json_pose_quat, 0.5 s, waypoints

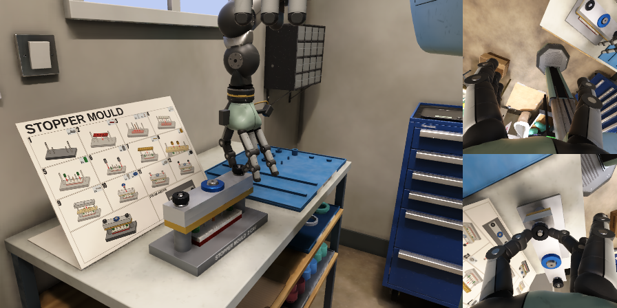R 455 -125 144, 1 -1 -100, -78 62 -1, 24, tips 0 -21 144, 23 89 140, 0 21 146, -23 79 145. L 373 241 446, 0 0 -100, 0 -100 0, 126, tips 0 76 145, 23 -74 147, 0 -74 147, -23 -74 147. Base. Camera 355 640 418, 15 -94 -31, -99 -15 1
{"right": {"position": [0.455, -0.125, 0.144], "rotation": [0.004, -0.436, 0.900, -0.005], "gripper": 0.024, "thumb": [0.000, -0.021, 0.144], "index": [0.023, 0.089, 0.140], "middle": [0.000, 0.021, 0.146], "ring": [-0.023, 0.079, 0.145]}, "left": {"position": [0.373, 0.241, 0.446], "rotation": [0.000, 1.000, 0.000, -0.001], "gripper": 0.126, "thumb": [0.000, 0.076, 0.145], "index": [0.023, -0.074, 0.147], "middle": [0.000, -0.074, 0.147], "ring": [-0.023, -0.074, 0.147]}, "base": [0.000, 0.000, 0.000]}

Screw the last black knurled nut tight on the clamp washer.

{"right": {"position": [0.454, -0.125, 0.145], "rotation": [0.002, -0.358, 0.934, -0.005], "gripper": 0.008, "thumb": [0.000, 0.008, 0.130], "index": [0.023, 0.088, 0.141], "middle": [0.000, -0.022, 0.121]}, "left": {"position": [0.372, 0.241, 0.446]}}
